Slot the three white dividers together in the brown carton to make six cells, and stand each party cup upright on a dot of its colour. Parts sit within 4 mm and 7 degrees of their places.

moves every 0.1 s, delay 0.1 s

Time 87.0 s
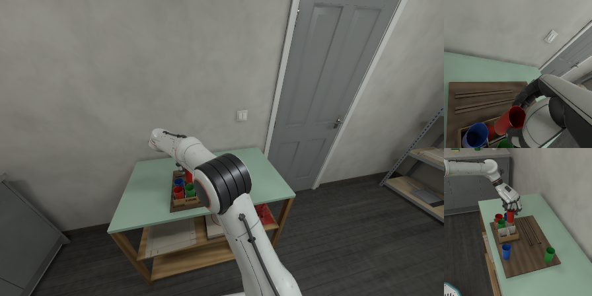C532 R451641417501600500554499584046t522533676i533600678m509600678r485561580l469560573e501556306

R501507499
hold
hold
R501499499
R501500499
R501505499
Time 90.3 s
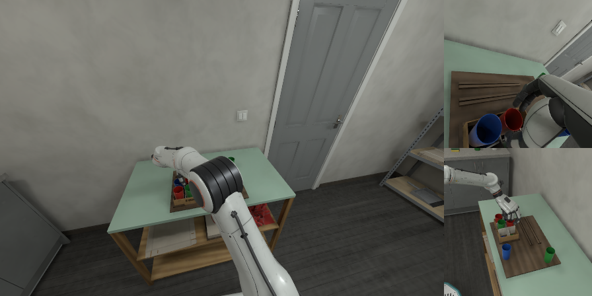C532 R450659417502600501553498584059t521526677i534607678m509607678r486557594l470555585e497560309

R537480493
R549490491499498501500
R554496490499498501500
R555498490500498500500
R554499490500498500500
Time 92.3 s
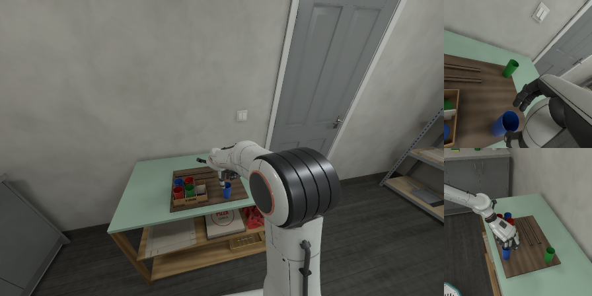C532 R507657407500600500546500589059t521526677i534607678m509607678r486557594l470555584e526541291

R501518499
R500511499
hold
hold
R501499499
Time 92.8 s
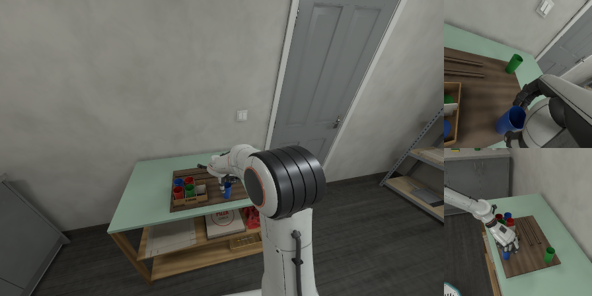C532 R507666407500600500546500589059t521526677i534607678m509607678r486557594l470555585e524543294

Rt500503500i500497500m500497500
Rt500508500i500492500m500491500
Rt500502500i500499500m500499500
Rt500506499i500498499m500497499r500500498l500501498
Rt500499500i500496500m500499500r500499500l501500500
Ri500496500m500499500r500499500l500500501
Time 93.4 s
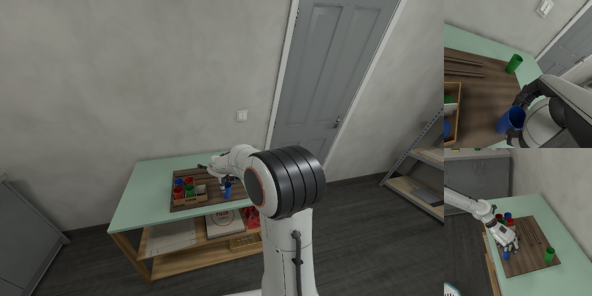C532 R507666407500600500546500589051t522531676i534603678m509603678r486557594l470555584e524543294

Ri500501500r500500501
Rt500505499i500502500m500499499r500501499l500500499
R501499499t500508499i499499500m500497499r500500496l501501496
Rt501510499i499496500m500495499r500500496
R501498499t500507499r500500496l501501496
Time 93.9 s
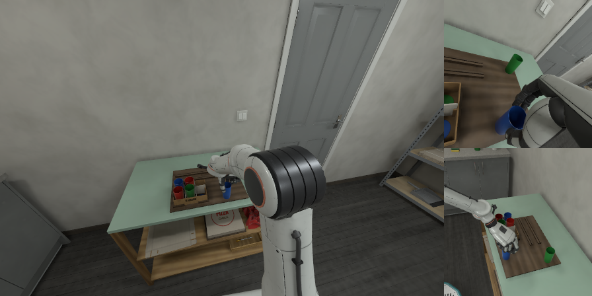C532 R507666407500600500546500589049t521532676i534602678m509601678r486557593l469555584e524543294

R501493499t500507499i500496499m500494499r500500496l501501496
R500486499t500508499i500496499r500500496
R498474499500499500500r500501496l500501497
R494465499500498500500r500501496l500501497
R486463498500498500500
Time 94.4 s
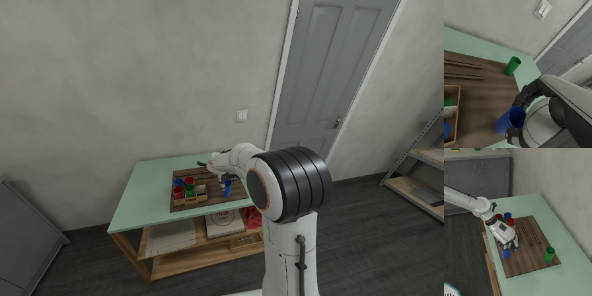C532 R507660407500600500546500589046t521533677i534600678m509600678r486557586l470557577e525541291

R476467498500498500500r499501496l500501497
R467476498500498500500
R459484497499497500500
R454492496499497500500r500502498l500501498
R454497497
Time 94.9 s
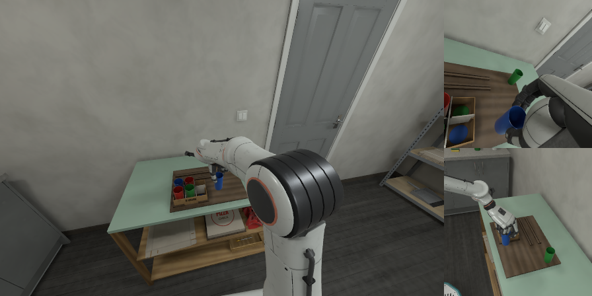C532 R493645406500600500542500591046t521533677i534600678m509600678r486558581l469559573e523540287

R456499497500498501500
R461499497500497501500r499502499
R471499498
R483499498
R494499499
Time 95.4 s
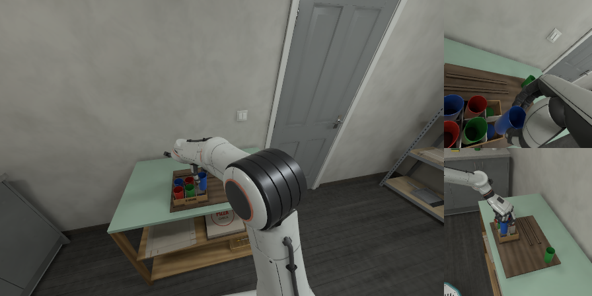C532 R471644405501600500539500592046t521533677i534600678m509600678r485561579l469560572e516543292

hold
R502499499
hold
R501500499
R501504499
